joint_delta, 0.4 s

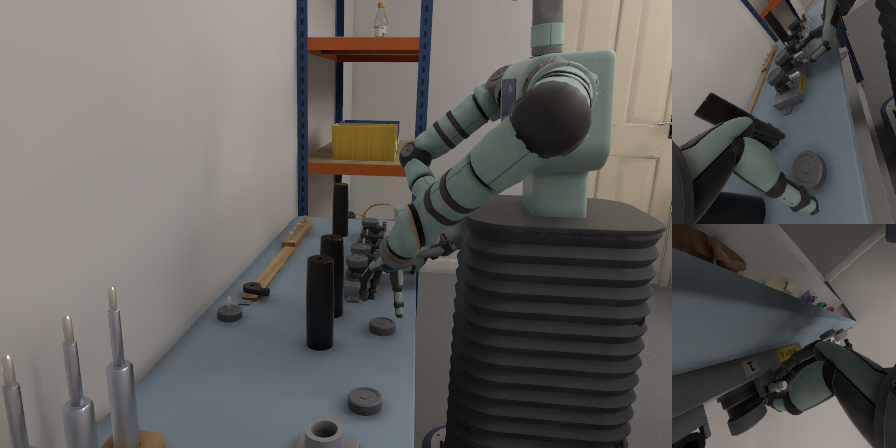R joints 57 21 -118 105 -15 -95 35, 345 19 51, 100 4 1, -3 90 -43, 22, tips 13 22 105, 18 56 105, 3 57 106. L joints 33 86 -72 121 59 -19 13, 331 290 57, 0 0 -100, -65 76 0, 81, tips 13 8 104, 18 -86 105, 3 -87 105. Torso joints 286. Base. Camera 283 1220 451, 14 -96 -25, -99 -15 1

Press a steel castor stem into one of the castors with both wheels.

R488495497517506473494501t500499500i500500500m500500500 L500499500499500500499499m500500500
